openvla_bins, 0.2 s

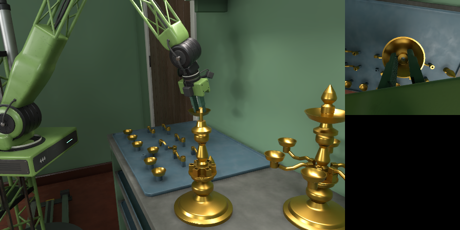R 109 -10 1039, 26 85 45, 70 16 -70, 23. Base. Camera 1170, -5 -97 -25

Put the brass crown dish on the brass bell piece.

130 121 92 128 140 131 24 128 128 128
